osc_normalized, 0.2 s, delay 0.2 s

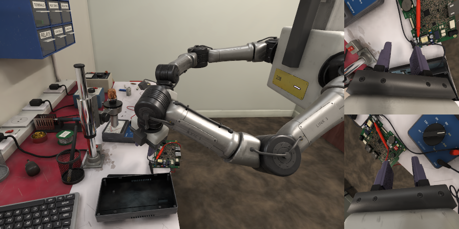R 623 75 80, 19 55 -82, 74 -63 -25, 40. L 670 234 72, 10 -35 -93, -72 62 -31, 40. Base. Camera 671 746 438, -13 -88 -45, -99 12 5

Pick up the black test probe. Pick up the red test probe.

[0.005, 0.127, -0.021, 0.040, -0.090, 0.087, 0.16, -0.013, 0.033, -0.013, -0.062, 0.104, 0.194, 0.15, 0.000, 0.000, 0.000]
